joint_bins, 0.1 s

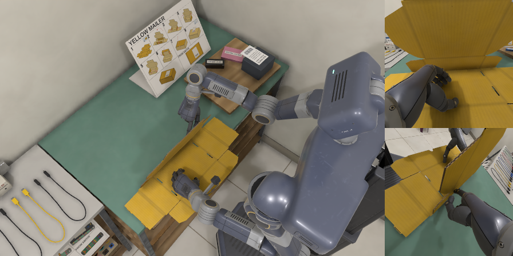R joints -6 49 -13 54 32 -101 -83, 543 -59 852, 6 -26 -96, -23 94 -26, 0, tips 39 83 86, 26 136 105, 5 40 64, -10 38 59, -21 38 54. L joints 3 -24 6 107 51 -36 -15, 408 144 803, 31 -55 -77, -95 -21 -23, 47, tips 17 -16 124, 21 -77 125, 4 -77 125, -13 -78 122, -27 -80 109. Torso joints 589. Base. Camera 55 555 2039, 33 -41 -85, -78 -63 0

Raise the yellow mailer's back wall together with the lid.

128 137 130 110 132 133 117 0 128 128 128 129 129 126 128 128 128 128 128 128 128 128 128 128 128 128 128 128 128 128 151 127 128 128 128 128 128 128 128 128 128 128 128 128 128 128 128 128 128 128
